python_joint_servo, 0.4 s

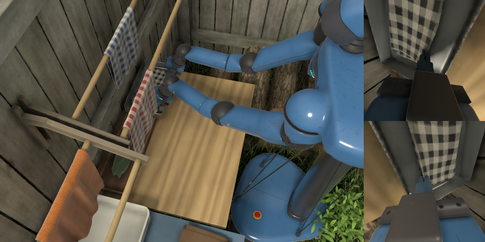R joints -1 40 49 3 -62 -98, 753 -195 28, 44 6 -90, 89 12 44, 2. L joints -23 47 34 -15 -60 -54, 732 -1 29, 43 6 -90, -89 -12 -44, 2. Torso joints 667. Base. Camera 155 811 1423, 25 -47 -85, -91 -41 -5
right.servo_j([-0.014, 0.690, 0.854, 0.058, -1.090, -1.706])
right.gripper.move(0.002)
left.servo_j([-0.394, 0.828, 0.597, -0.263, -1.044, -0.949])
left.gripper.move(0.002)
torso.move(0.667)
base.move(0.000, 0.000, 0.000)

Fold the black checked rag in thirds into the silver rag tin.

right.servo_j([-0.013, 0.664, 0.922, 0.057, -1.134, -1.704])
right.gripper.move(0.017)
left.servo_j([-0.399, 0.791, 0.689, -0.257, -1.100, -0.960])
left.gripper.move(0.020)
